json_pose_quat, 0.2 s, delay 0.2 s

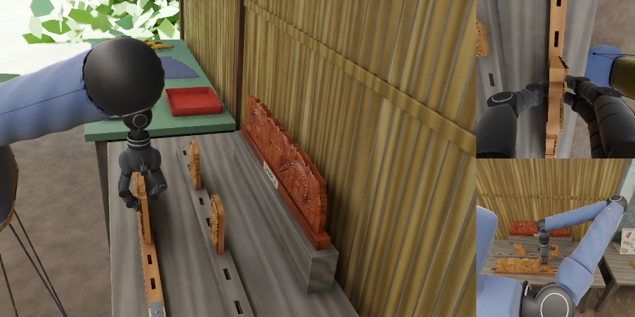R 515 -193 179, -1 0 -100, -100 8 1, 14, tips 0 -18 176, 15 18 178, -15 18 178. Base. Camera 384 -1250 898, 32 82 -48, 94 -35 4
{"arm": {"position": [0.515, -0.193, 0.179], "rotation": [0.003, 0.678, -0.735, -0.002], "gripper": 0.014, "thumb": [0.000, -0.018, 0.176], "index": [0.015, 0.018, 0.178], "middle": [-0.015, 0.018, 0.178]}, "base": [0.000, 0.000, 0.000]}

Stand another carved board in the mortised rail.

{"arm": {"position": [0.515, -0.193, 0.169], "rotation": [0.003, 0.678, -0.735, -0.001], "gripper": 0.000, "thumb": [0.000, 0.004, 0.166], "index": [0.015, -0.002, 0.170], "middle": [-0.015, 0.001, 0.171]}}
